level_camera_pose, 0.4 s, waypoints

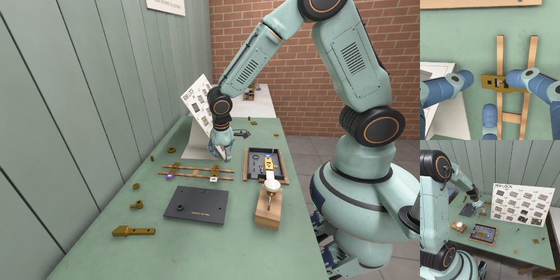R 32 433 638, 5 97 22, -67 20 -71, 40, tips 0 -28 146, 24 14 147, -25 14 147. Base. Camera 524, -3 49 87, 100 6 0
R508608410505597522433520429040t500500500i500500500m500500500 B500500500

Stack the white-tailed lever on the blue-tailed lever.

R499612408507594533476534409040
